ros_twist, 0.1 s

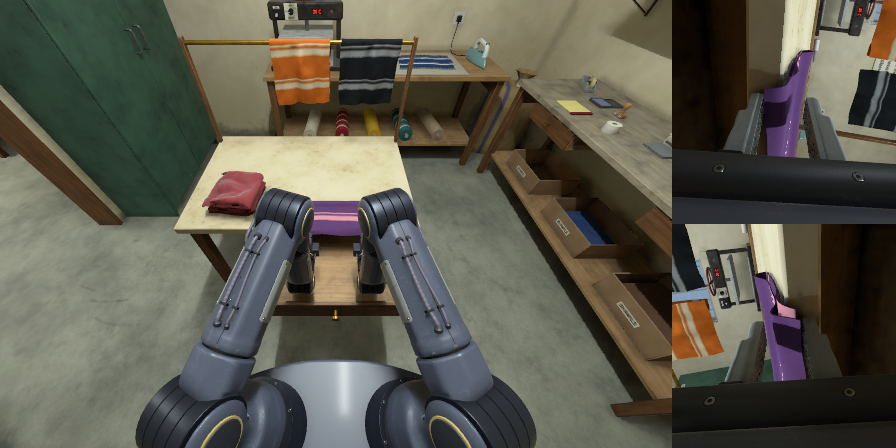R 609 -101 805, 98 0 -17, -17 0 -98, 30. L 611 100 804, 99 -1 -17, 17 0 99, 33. Base. Head 0 50. Camera 51 0 1509, 64 0 -77, 0 -100 0

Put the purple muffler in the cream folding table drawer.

right_twist: {linear: {x: -0.015, y: 0.001, z: 0.019}, angular: {x: 0.00, y: 0.00, z: 0.00}}
right_gripper: {position: 0.026}
left_twist: {linear: {x: -0.013, y: 0.001, z: 0.019}, angular: {x: 0.00, y: 0.00, z: 0.00}}
left_gripper: {position: 0.026}
cmd_vel: {linear: {x: 0.000, y: 0.000}, angular: {z: 0.00}}
head: {pan: 0.00, tilt: 0.00}
